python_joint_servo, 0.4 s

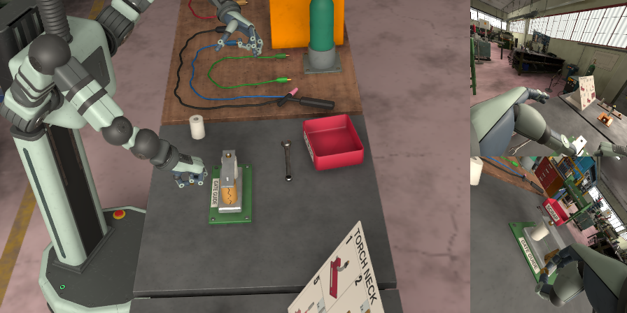R joints 146 9 -9 106 -28 -13 -41, 528 -189 80, 0 1 -100, 75 66 1, 3, tips 15 26 90, 15 46 92, 5 37 53, -8 36 47. L joints 145 48 53 108 17 -7 19, 547 76 319, 11 -90 -43, -99 -12 1, 81, tips 13 11 103, 20 -89 104, 5 -89 105, -9 -33 56. Torso joints 641. Base. Camera 1237 -1260 1247, -36 67 -65, 91 41 -8
right.servo_j([2.553, 0.156, -0.152, 1.858, -0.487, -0.234, -0.714])
right.gripper.move(0.003)
right.move_thumb(0.015, 0.026, 0.090)
right.move_index(0.015, 0.046, 0.092)
right.move_middle(0.005, 0.037, 0.053)
right.move_ring(-0.008, 0.036, 0.047)
left.servo_j([2.534, 0.835, 0.917, 1.887, 0.301, -0.118, 0.327])
left.gripper.move(0.081)
left.move_thumb(0.013, 0.011, 0.103)
left.move_index(0.020, -0.089, 0.104)
left.move_middle(0.005, -0.089, 0.105)
left.move_ring(-0.009, -0.033, 0.056)
torso.move(0.641)
base.move(0.000, 0.000, 0.000)

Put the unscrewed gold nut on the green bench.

right.servo_j([2.406, 0.132, -0.119, 1.933, -0.395, 0.050, -0.619])
right.gripper.move(0.000)
right.move_thumb(0.015, 0.033, 0.087)
right.move_index(0.017, 0.038, 0.088)
right.move_ring(-0.008, 0.037, 0.047)
left.servo_j([2.537, 0.837, 0.917, 1.891, 0.303, -0.116, 0.327])
left.move_thumb(0.013, 0.010, 0.103)
left.move_index(0.019, -0.089, 0.104)
